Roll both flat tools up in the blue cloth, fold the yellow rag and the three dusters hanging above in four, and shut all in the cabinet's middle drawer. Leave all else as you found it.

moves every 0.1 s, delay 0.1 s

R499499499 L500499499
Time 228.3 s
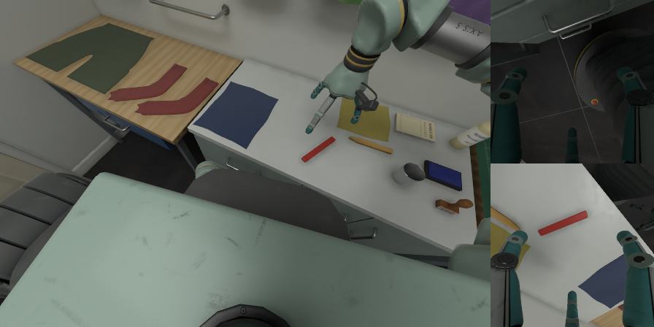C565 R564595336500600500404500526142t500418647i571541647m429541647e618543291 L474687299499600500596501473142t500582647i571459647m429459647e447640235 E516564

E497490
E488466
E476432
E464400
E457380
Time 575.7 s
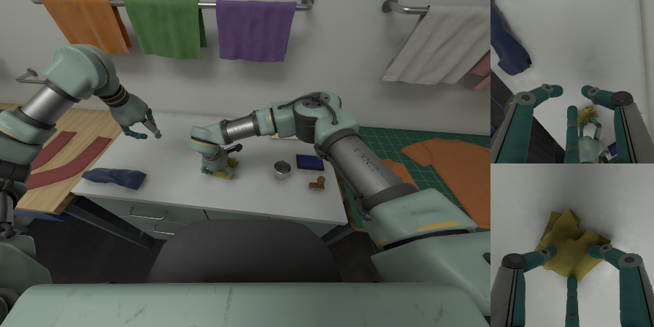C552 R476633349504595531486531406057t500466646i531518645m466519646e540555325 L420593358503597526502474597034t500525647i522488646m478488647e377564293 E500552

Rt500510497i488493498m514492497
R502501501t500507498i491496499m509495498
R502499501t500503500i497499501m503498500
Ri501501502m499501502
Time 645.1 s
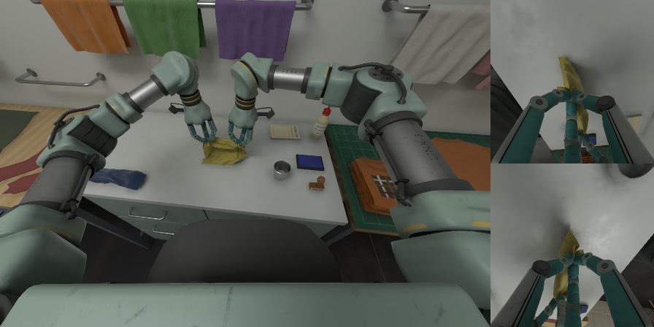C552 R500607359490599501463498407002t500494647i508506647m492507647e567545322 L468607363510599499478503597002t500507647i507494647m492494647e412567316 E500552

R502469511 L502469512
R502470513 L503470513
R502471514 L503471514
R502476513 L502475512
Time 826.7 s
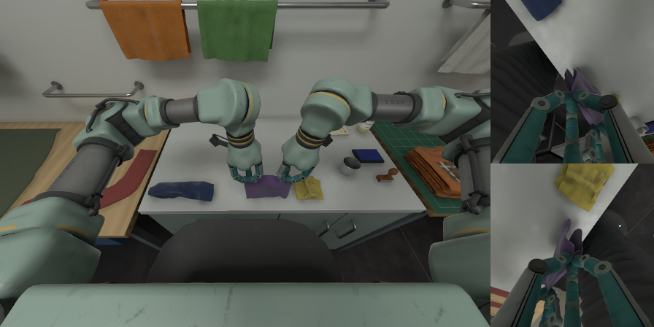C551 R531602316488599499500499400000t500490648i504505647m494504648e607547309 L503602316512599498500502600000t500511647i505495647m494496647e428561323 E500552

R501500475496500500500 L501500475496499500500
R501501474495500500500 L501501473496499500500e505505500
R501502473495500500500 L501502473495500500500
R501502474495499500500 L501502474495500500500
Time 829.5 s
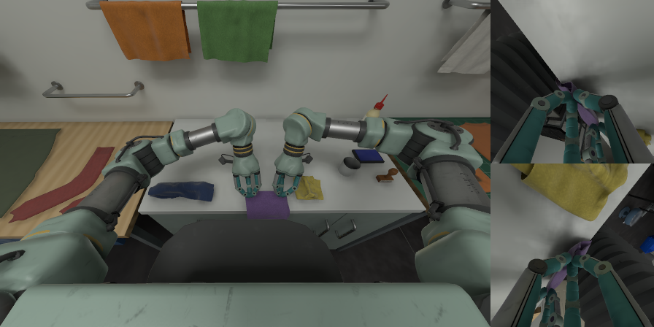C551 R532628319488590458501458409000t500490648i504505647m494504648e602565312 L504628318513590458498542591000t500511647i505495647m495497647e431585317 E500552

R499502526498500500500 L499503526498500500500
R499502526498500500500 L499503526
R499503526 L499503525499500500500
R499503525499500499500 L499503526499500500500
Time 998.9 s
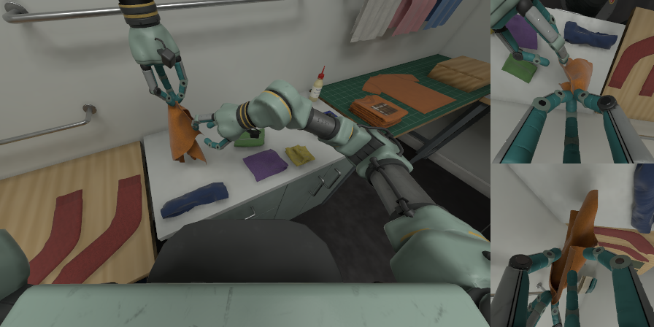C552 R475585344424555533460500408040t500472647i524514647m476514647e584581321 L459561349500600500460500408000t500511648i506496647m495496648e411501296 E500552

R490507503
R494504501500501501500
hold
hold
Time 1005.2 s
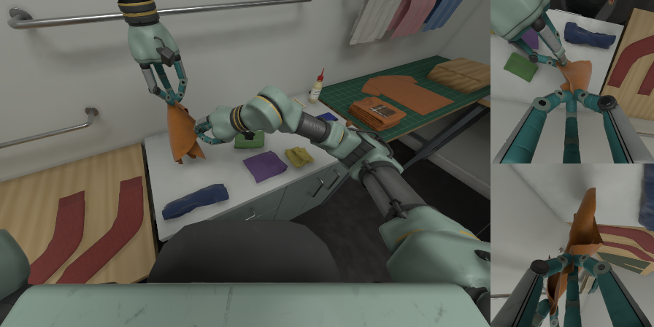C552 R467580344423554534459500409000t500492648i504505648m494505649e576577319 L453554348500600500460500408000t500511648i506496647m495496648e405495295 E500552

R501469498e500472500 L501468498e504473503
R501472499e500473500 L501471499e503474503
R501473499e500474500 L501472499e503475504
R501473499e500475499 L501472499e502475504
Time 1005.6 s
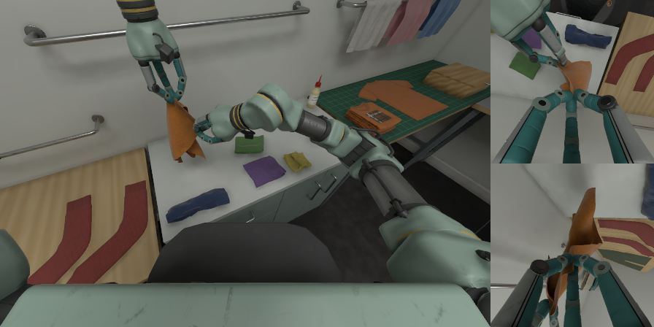C552 R473578342424555535458500409000t500492648i504505648m494505649e581575317 L459552346500600500459500409000t500511648i506496647m495496648e411494293 E500552

R501472499e500474499 L501472499e502474504
R501470499e500473499 L501471498e502473504
R500470499e500472500 L501470498e502473503
R500472499e500473500 L500471498e502474504
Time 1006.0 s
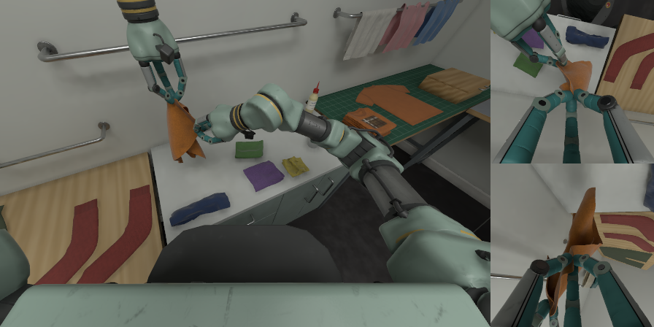C552 R468579344424555535458500409000t500492648i504505648m494505649e576578319 L454554348500600500459500409000t500511648i506496647m495496648e405496296 E500552

R500477498e500477498 L500476499e501477505
R501485498e500485498 L500485499e501484505
L501493499e501492505
Le502499504
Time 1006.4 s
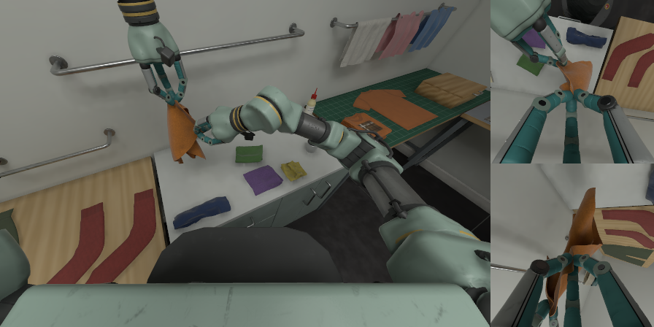C553 R466582337424555534459500409000t500492648i504505648m494505649e575579313 L452556341500600500460500408000t500511648i506496647m495496648e405497288 E500552

hold
hold
L501497498
hold
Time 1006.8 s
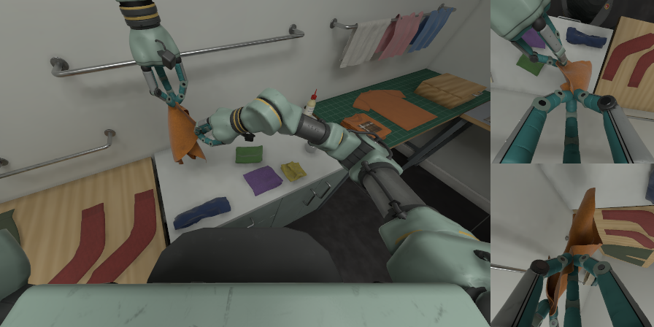C552 R468586348424555534459500409000t500492648i504505648m494505649e576583323 L454561352500600500460500408000t500511648i506496647m495496648e405501299 E500552

hold
hold
hold
hold
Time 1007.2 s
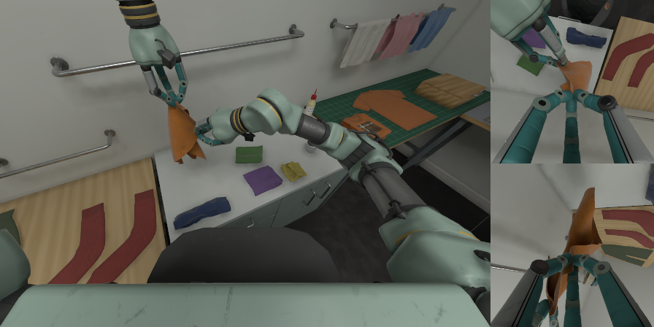C552 R468586348424555534459500409000t500492648i504505648m494505649e576583323 L454560352500600500460500408000t500511648i506496647m495496648e405501299 E500552

hold
hold
Lt500482490i481512486m519513485
Lt500495494i494505493m506505492
Lt500510498i511495499m488495498
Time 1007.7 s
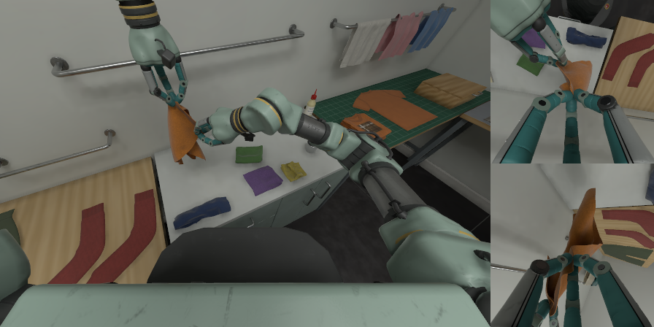C552 R468586347424555534459500409000t500492648i504505648m494505649e576583323 L454560352500600500460500408000t500511648i506496647m495496648e405501299 E500552

Lt500517499i518490500m481491499
Lt500518501i520489502m480489501
Lt500509501i512493501m488493501
Lt500502500i504498500m496497500
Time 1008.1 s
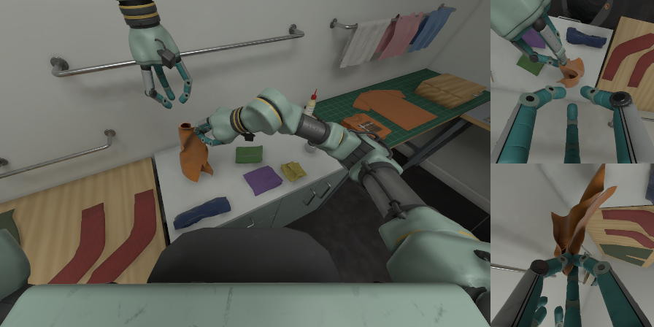C552 R468586348424555534459500409000t500492648i504505648m494505649e576583323 L454560352500600500460500408037t500528647i522487647m477487646e405501299 E500552

hold
hold
hold
hold
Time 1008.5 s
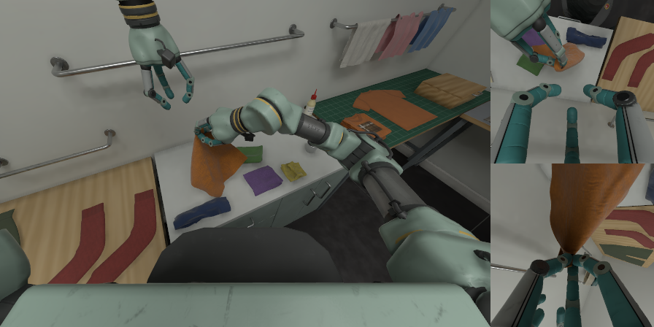C552 R468586348424555534459500409000t500492648i504505648m494505649e576583323 L454560352500600500460500408040t500528647i524486647m476486646e405501299 E500552

hold
R501498499 L500499498
R501497499501500499500 L498498497501501500500
R502496500501500498500 L494498496502503500500
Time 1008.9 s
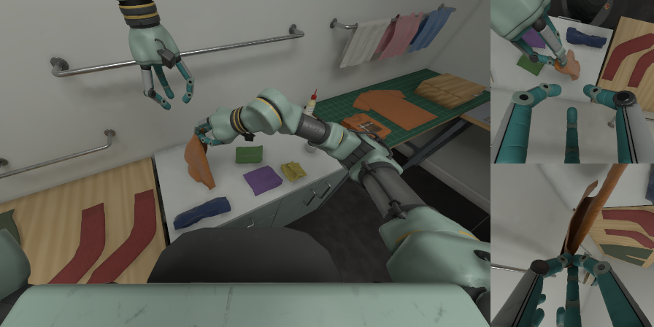C552 R468586348424555534459500409000t500492648i504505648m494505649e576583323 L454560352500600500460500408040t500528647i524486647m476486646e405501299 E500552

R503495500501500496500 L490498494503506500500
R503494500500499494500 L486498493505510500500
R504492500500499492500 L481499491506513499500
R504491501501498491500 L479498490507515499500
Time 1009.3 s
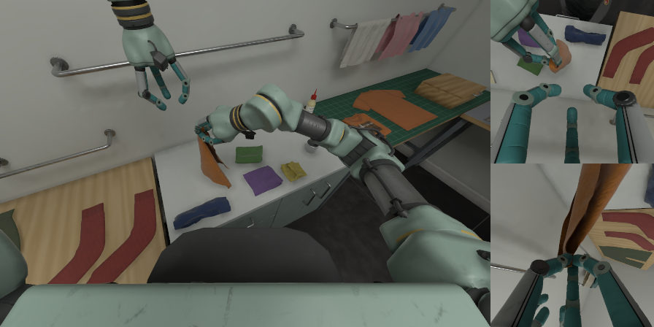C553 R467582337425557534459502409000t500492648i504505648m494505649e575577313 L450557340500600503455503411040t500528647i524486647m476486646e401498286 E500552

R505491501501498490500 L477498489508516499500
R505491502501498489500 L478499488508518499500
R506490502501498488500 L481499489508519499500
R507489501501498488500 L483501489507520499500
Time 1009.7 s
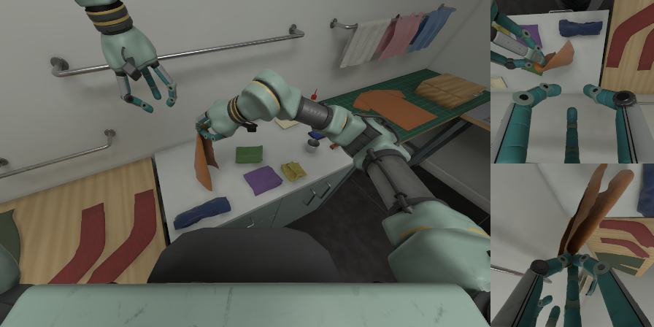C552 R470583349431564534461507408000t500492648i504505648m494505649e575571326 L444560348503599511440510421040t500528647i524486647m476486646e392506292 E500552

R507490501502496489500 L485502490507521499500
R506490501502495489500 L486504489507521499500
R506490502503494490500 L487506489506521498500
R506490502503493490500 L488508489506521498500
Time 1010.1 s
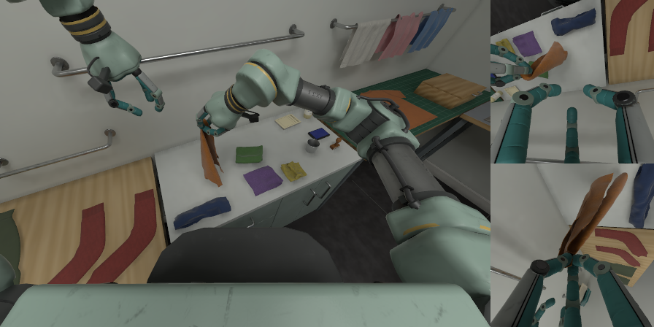C552 R472580350440573532467514407000t500492648i505505648m494505649e573560328 L438561345508598518422518440040t500528647i524486647m476486646e381514286 E500552

R506490501503493490500 L488509489506522499500
R506490501503493490500 L489510489506522499500
R505490501503493490500 L490512489506521499500
R506491501503493490500 L491513489506521499500
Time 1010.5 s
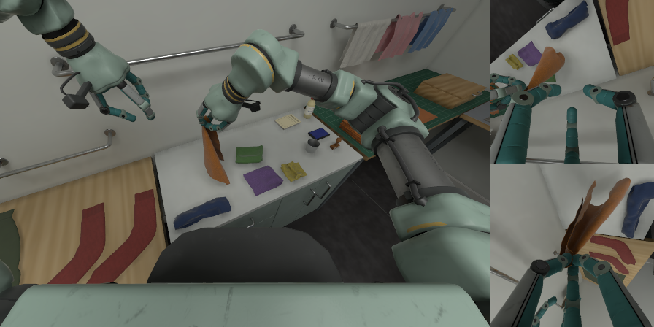C552 R474578351446578530476520405000t500492648i505505648m495505649e572552328 L434565342515597521410522462040t500528647i524486647m476486646e373522281 E500552

R506491501503493490500 L492514490506521499500
R506491501503493490500 L493514491506521499500
R505491501503494490500 L494515492506521499500
R505491501504494490500 L495515492506521499500
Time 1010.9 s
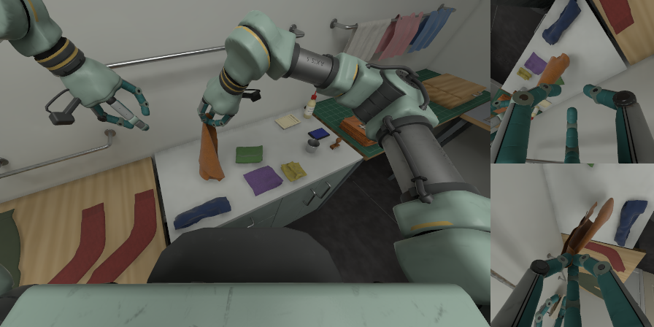C552 R475575351453583529487526404000t500492648i505505648m495505648e570545328 L431570339521595523404525486040t500528647i524486647m476486646e368530277 E500552

R505491500503493490500 L497515493506521499500
R505492501503493490500 L498514494507521499500
R504492501503493490500 L500514495508521499500
R504493501503493490500 L501514495509520499500
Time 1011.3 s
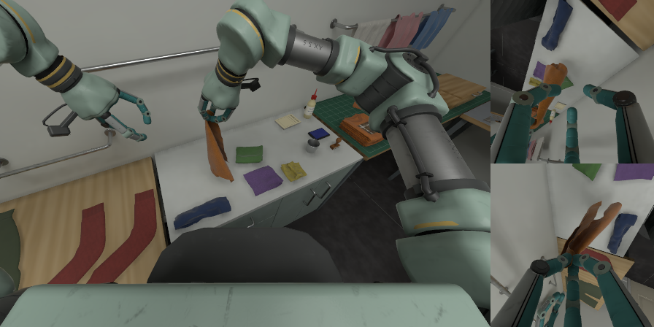C552 R477573352460587529497530405000t500492648i505504648m495505648e568538328 L430575337528593524404526511040t500528647i524486647m476486646e365537274 E500552

R504493500504493490500 L502514496511519499500
R504493500503493490500 L502514496512518500500
R504494500502493491500 L502514496513518500500
R504494500500493491500 L501515496513518500500
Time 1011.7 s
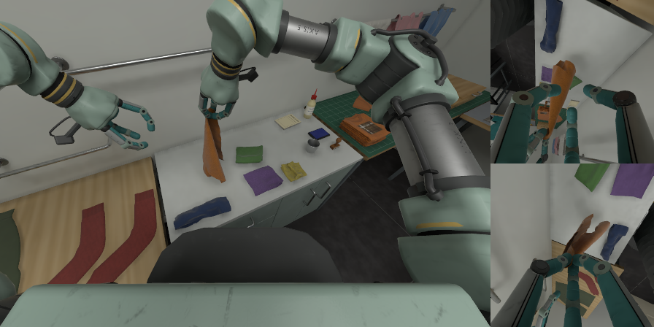C552 R478572353467590529507533406000t500492648i505504648m495505648e566533327 L430580337534590527408525531040t500528647i524486647m476486646e363541270 E500552

R504495500499492491500 L502515497513518499500
R504495500499492491500 L502516497513518499500
R503495500499491491500 L502516498513518499500
R503495500499492491500 L502517497513518500500
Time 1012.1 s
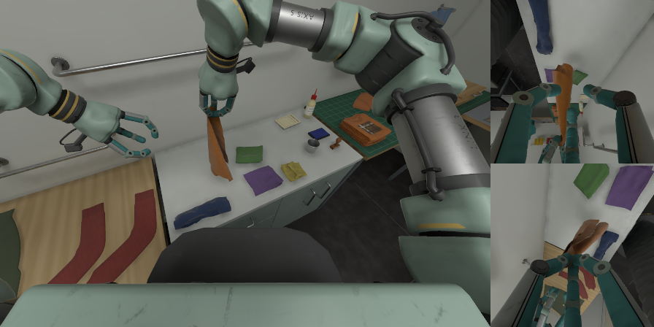C552 R479570353475593526520531407000t500492648i505504648m495505648e562527326 L431586336541585532419519555040t500528647i524486647m476486646e360548264 E500552

R503495500499492491500 L503517498513517500500
R503496500499492492500 L503517498513517500500
R503496500498492492500 L504516499512516500500
R503496500498493493500 L504515499512515500500
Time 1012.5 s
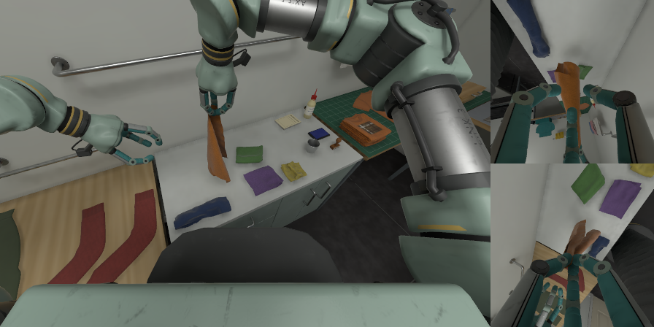C552 R480570354481595523530528409000t500492648i505504648m495505648e559524325 L432591336547581535430511570040t500528647i524486647m476486646e359551261 E500552

R503497500499493493500 L504514499511514500500
R502497499499494494500 L503513499509512499500
R502498499500495495500 L503511499507511500500
R502498499499496496500 L503508499506508500500
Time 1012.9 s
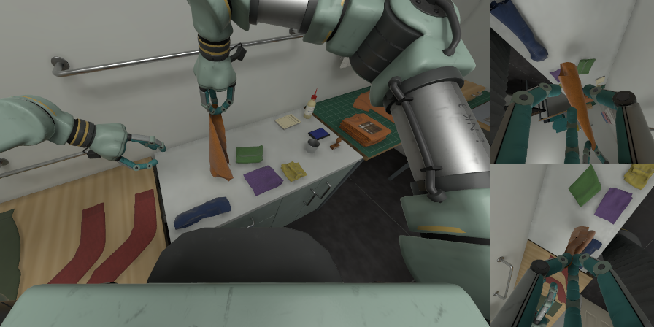C552 R480569354488597520540523411000t500492648i505504648m495505648e555521324 L433597336554576536443501582040t500528647i524486647m476486646e359554258 E500552

R502498499500497497500 L503505499505506500500
L503503499503504500500
R501499498500499499500
hold
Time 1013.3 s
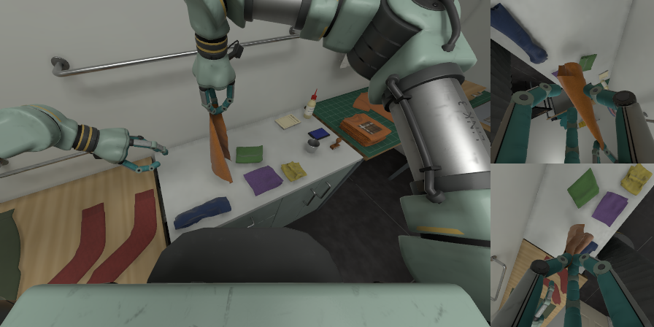C552 R481569354490598519543522412000t500492648i505504648m495505648e554520323 L433599336556575535449497586040t500528647i524486647m476486646e359554258 E500552

hold
hold
hold
hold
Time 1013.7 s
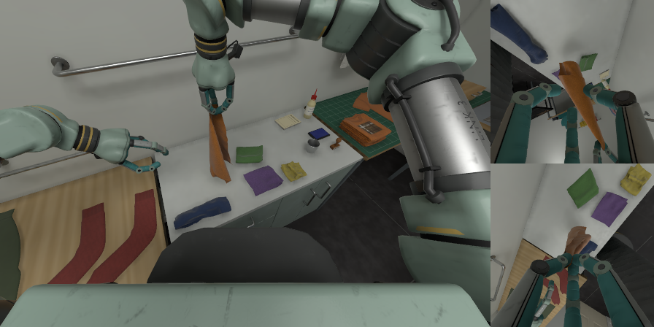C552 R480569354491598519544521413000t500492648i505504648m495505648e554520323 L434599336557575535450497586040t500528647i524486647m476486646e358554258 E500552

R502498499 L502498499
hold
hold
L502498498
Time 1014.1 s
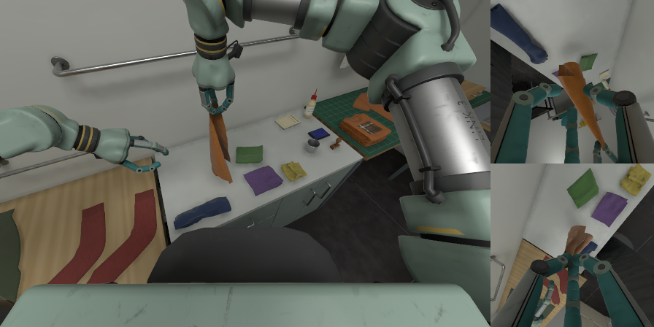C552 R480569354491598519544521413000t500492648i505504648m495505648e554520323 L434599336557575535450497586040t500528647i524486647m476486646e359554258 E500552

hold
hold
hold
hold
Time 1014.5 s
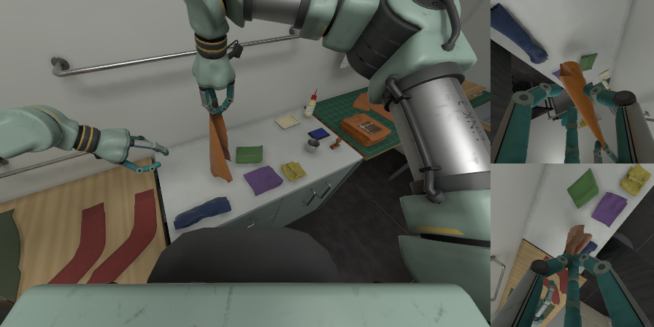C552 R481569354491598519544521413000t500492648i505504648m495505648e554520323 L434599336557575535450497586040t500528647i524486647m476486646e358554258 E500552

hold
hold
hold
hold
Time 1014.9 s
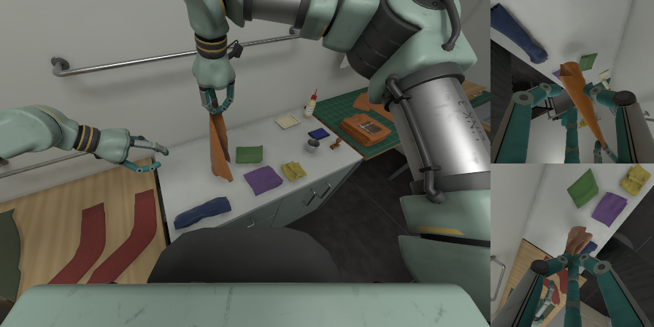C552 R481569354491598519544521413000t500492648i505504648m495505648e554520323 L434599336557575535450497586040t500528647i524486647m476486646e359554258 E500552

hold
hold
hold
hold
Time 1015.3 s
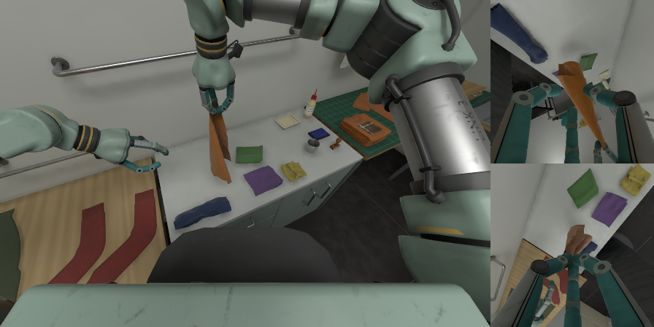C552 R481569354491598519544521413000t500492648i505504648m495505648e554520323 L434599336557575535450497586040t500528647i524486647m476486646e358554258 E500552

hold
hold
hold
hold
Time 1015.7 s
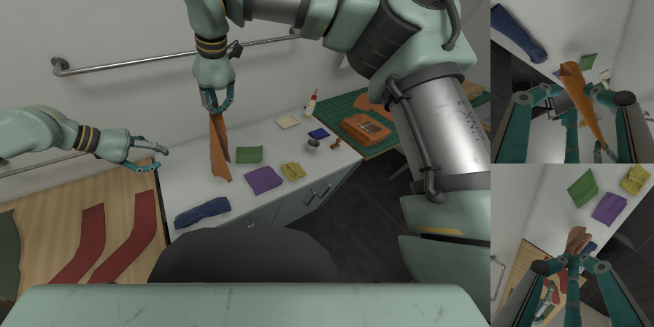C552 R481569354491598519544521413000t500492648i505504648m495505648e554520323 L434599336557575535450497586040t500528647i524486647m476486646e358554258 E500552

hold
hold
hold
hold
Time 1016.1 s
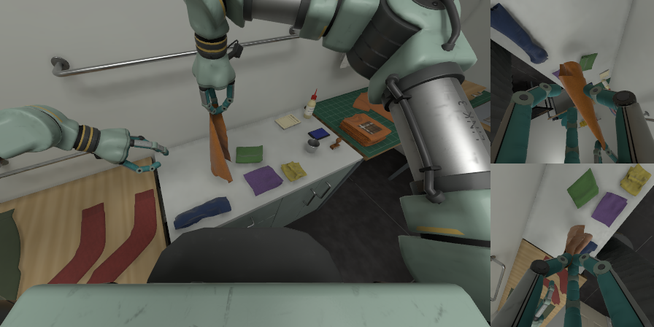C552 R481569354491598519544521413000t500492648i505504648m495505648e554520323 L434599336557575535450497586040t500528647i524486647m476486646e358554258 E500552

hold
R501499499501499499500
R500499501503498497500
R499499503506496493500
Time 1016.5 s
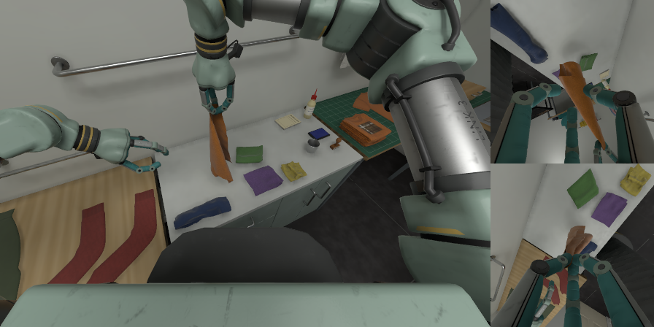C552 R481569354491598519544521413000t500492648i505504648m495505648e554520323 L434599336557575535450497586040t500528647i524486647m476486646e358554258 E500552

R498498505508495491500
R498498507510493488500
R497498509512492486500
R497499510512491485500
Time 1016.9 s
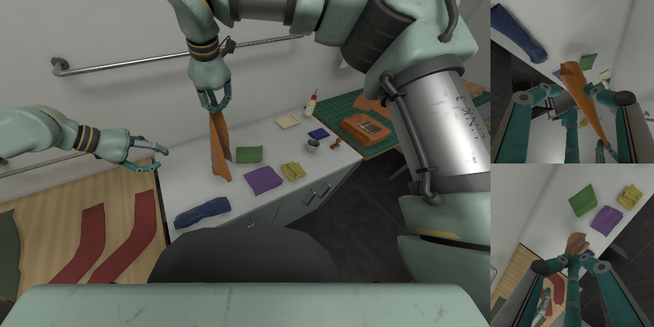C552 R480569357501596529553524419000t500492648i505504648m495505648e547515321 L434599336557575535450497586040t500528647i524486647m476486646e358554258 E500552

R497499510513491485500
R498499510513491485500
R498499510513491485500
R498499510513491485500
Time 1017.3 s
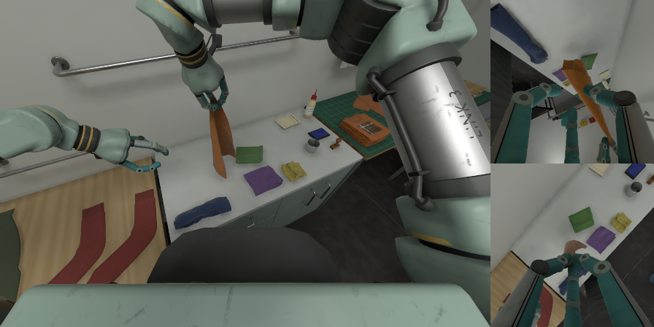C552 R479569361514589543565525428000t500492648i505504648m495505648e540512318 L434599336557575535450497586040t500528647i524486647m476486646e359554258 E500552

R498499510513491485500
R497499510513491485500
R497499509513491485500
R497500510513491485500
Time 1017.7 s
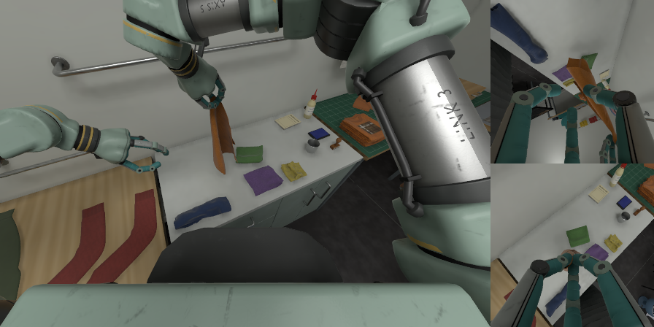C552 R478569365522580555575523437000t500492648i505504648m495505648e534510316 L434599336557575535450497586040t500528647i524486647m476486646e359554258 E500552

R498500510513491485500
R498500510513491485500
R498499510512491485500
R498500509512491485500
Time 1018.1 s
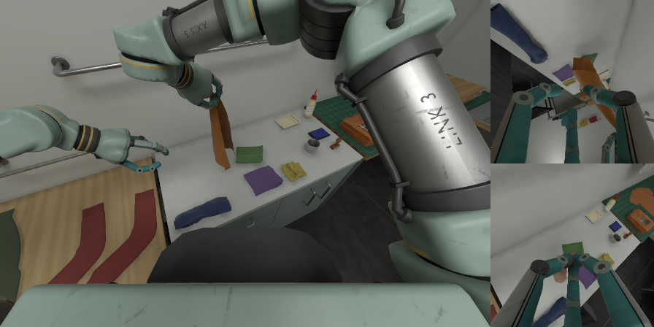C552 R477569369528567569584518448000t500492648i506504648m496505648e528509313 L434599336557575535450497586040t500528647i524486647m476486646e359554258 E500552

R498500510512491485500m523484482
R499500509513491485500
R498500509512491486500
R499500508511492487500e488510500
